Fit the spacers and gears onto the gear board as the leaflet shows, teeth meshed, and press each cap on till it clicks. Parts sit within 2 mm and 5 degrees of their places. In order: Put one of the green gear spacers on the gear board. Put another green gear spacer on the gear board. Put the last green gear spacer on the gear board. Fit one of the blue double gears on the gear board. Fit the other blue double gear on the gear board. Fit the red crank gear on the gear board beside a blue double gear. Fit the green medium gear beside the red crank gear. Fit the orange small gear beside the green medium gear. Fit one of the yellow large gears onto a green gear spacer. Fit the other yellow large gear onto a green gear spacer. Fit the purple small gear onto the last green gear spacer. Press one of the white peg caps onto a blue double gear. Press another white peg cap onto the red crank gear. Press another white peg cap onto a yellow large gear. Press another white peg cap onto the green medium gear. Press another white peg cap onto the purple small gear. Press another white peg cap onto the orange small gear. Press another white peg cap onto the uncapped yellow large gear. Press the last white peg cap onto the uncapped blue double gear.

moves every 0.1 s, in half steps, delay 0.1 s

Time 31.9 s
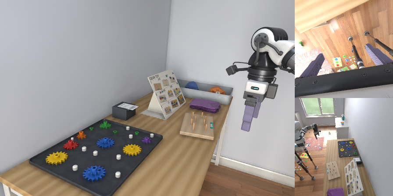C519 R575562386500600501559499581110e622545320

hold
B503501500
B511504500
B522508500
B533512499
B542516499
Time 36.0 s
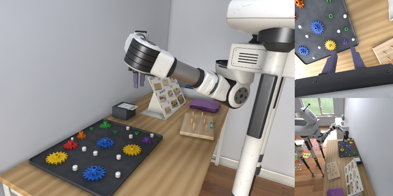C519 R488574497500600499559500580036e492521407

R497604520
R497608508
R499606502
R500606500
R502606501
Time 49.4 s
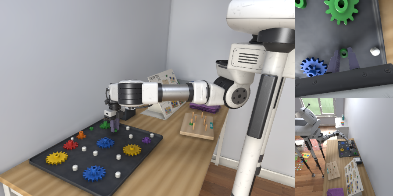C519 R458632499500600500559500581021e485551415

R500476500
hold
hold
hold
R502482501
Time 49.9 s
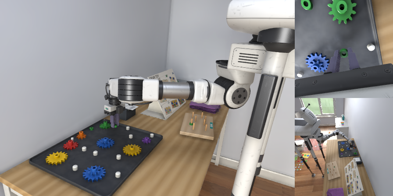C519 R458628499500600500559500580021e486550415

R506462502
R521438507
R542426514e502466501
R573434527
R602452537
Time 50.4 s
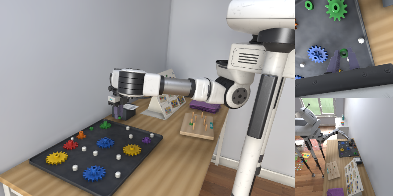C519 R467613502500600500559500581021e486542414

R617474542
R622492544
R622500546
R622500546
R624500546
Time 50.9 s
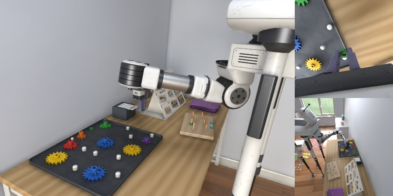C519 R500609514500600500559500581021e485538426

R624502544
R622502544
R622500546
R622498546
R622500546
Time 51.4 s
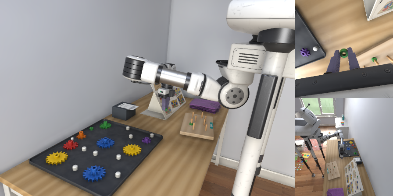C519 R534609527500600500559500581021e488537449

R622500546
R622502546
R622506546
R619514542
R598530535
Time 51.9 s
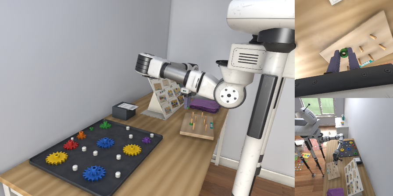C519 R567611539500600500559500581021e501538478

R573546527
R543546517
R518536508
R504520501
hold
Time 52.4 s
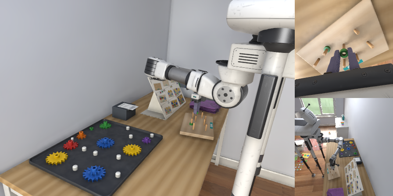C519 R578621542500600500559500581021e507543488

hold
hold
R501508498
R501516498
R501518498
R500518500
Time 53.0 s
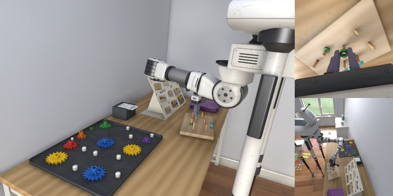C519 R578623542500600500559500581021e507545488

R500522500
R500526500
R500528500
R500528500
R500524500
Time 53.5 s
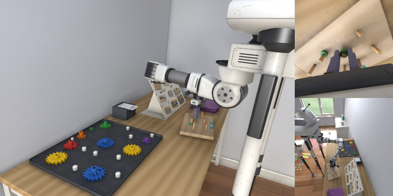C519 R578630542500600500559500580021e508548489

R500520500
R500514500
R500510500
hold
R500502500
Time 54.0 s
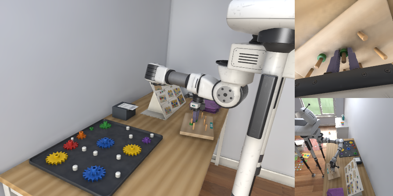C519 R578634542500600500559500580021e508550490

hold
hold
R500502500500500500515
hold
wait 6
R500480500e494498494
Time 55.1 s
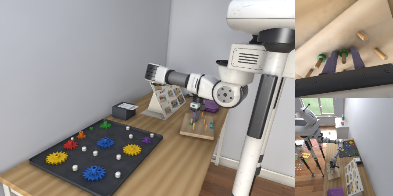C519 R578634542500600500559500580036e508550490

R500460500
R496436499
R488418498
R455414489
R422424482500498500500
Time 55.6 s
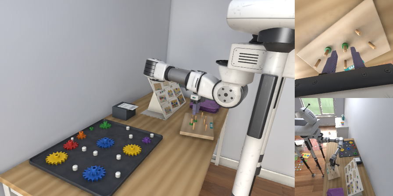C519 R574616541500600500559500580036e504541484

R393450474
R379476470500496500500
R371494469
R371500471498496499500
R371500469
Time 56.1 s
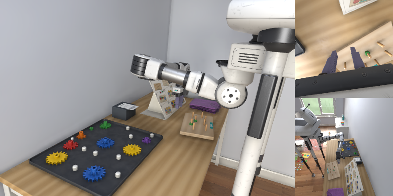C519 R541609534501600501557499582036e491537459

R371500469499496502500
R373500470499496502500
R373500470
R371502469500496500500
R371502471
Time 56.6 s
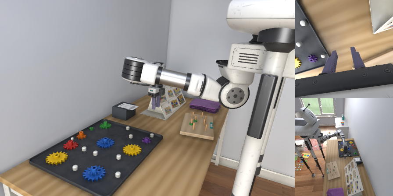C519 R506609525501600500554499584036e486538437

R371500471499496502500
R371500471
R371500469499496502500
R371500469
R372498471500496500500
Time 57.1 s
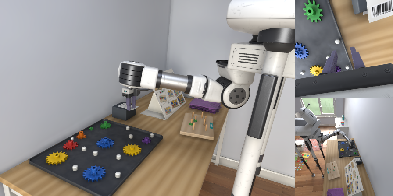C519 R471609517500600500552500586036e485540428

R372500471
R371502471499496502500
R372506471
R380522474499496502500
R392542476
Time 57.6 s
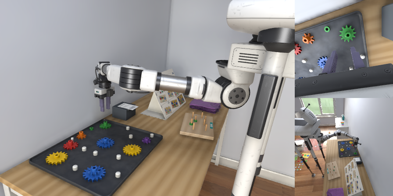C519 R436611509501600500549500587036e485545433

R421564484501498503500
R450576491
R475564498
R490544503
R499522504
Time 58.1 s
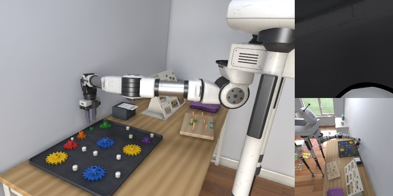C519 R424627506500600500548500588036e485555441

hold
hold
hold
R500514500
R501528498
R503536499
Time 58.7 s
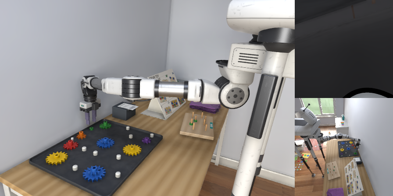C519 R424630506500600500548500588036e486557441

R501534498
R500530500
R500524500
R500514500
hold
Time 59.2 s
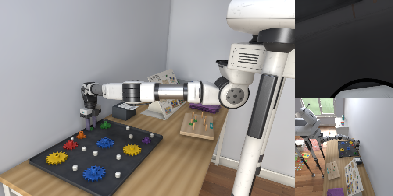C519 R424638506500600500548500588036e486561442

hold
R500500500500500500464
hold
hold
hold
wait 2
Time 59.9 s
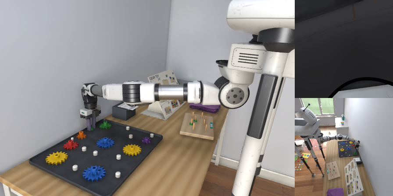C519 R424638506500600500548500588021e486561442

R500496500
R500478500
R500460500
R500454500
R501460498
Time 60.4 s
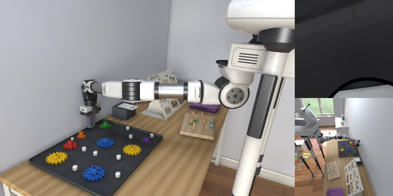C519 R424631506500600500548500588021e485557441

R500476500
hold
hold
R500500500
R500496500
R502482501
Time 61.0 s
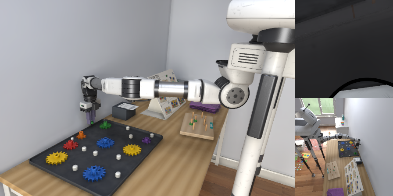C519 R424628506500600500548500588021e485555440

R506462502
R523436508
R545422515
R578434525
R607454534
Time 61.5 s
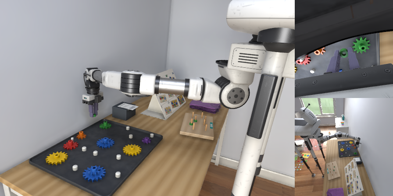C519 R431614508499600500548500588021e485546434

R624476540
R627492543
R629502544
R629502544
R631502544
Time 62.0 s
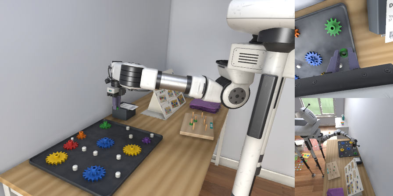C519 R464609519499600500548500588021e485540432

R631500544
R629500544
R626500545
R626502545
R629500544
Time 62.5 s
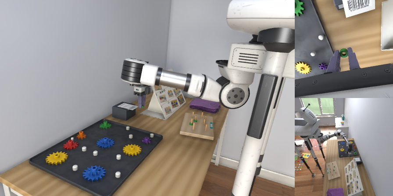C519 R499609531500600500548500588021e487538444

R629500544
R627500543
R627500543
R627500543
R627500543
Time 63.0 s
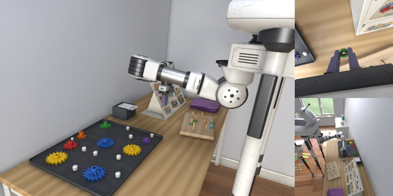C519 R534609543500600500548500588021e493538466

R627502543
R627506543
R623514542
R604530537
R579544529
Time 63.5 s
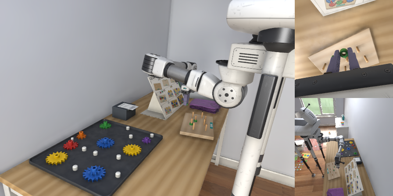C519 R568611554500600500548500588021e509540490

R545546515
R519538506
R504520501
hold
R500500500
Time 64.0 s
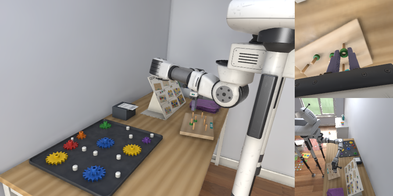C519 R577620557500600500548500588021e513544495

hold
R500502500
R500508500
R501516498
R501518498
R500518500
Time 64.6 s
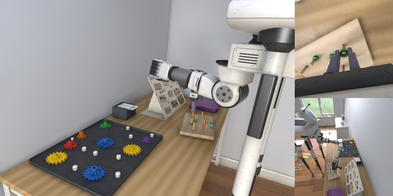C519 R577623557500600500548500588021e513546495

R499522502
R500528500
R500530500
R500528500
R500524500
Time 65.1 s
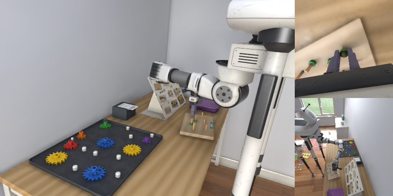C519 R577630557500600500548500588021e514549495

R500520500
R500514500
R500510500
R500506500
hold
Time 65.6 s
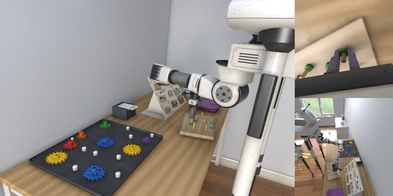C519 R577634557500600500548500588021e514551496

hold
R500502500500500500515
hold
hold
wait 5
R500480500
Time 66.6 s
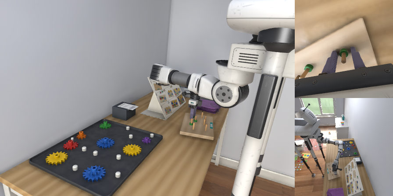C519 R577634557500600500548500588036e514551496

R500456500
R497430497e491472490
R486414491
R457414471
R425426447
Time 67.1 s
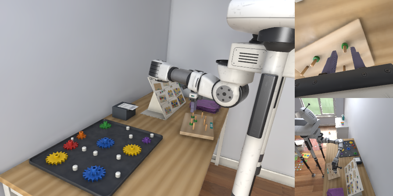C519 R575618555500600500548500588036e509542490

R401454430
R391480423
R387496422
R385500421
R386502419
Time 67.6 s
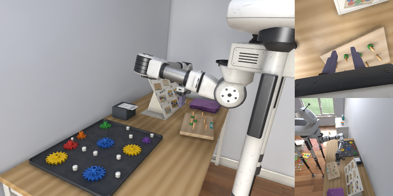C519 R547609536500600501548499588036e491537461

R386502419
R385502421
R387500422
R387500422
R387500422
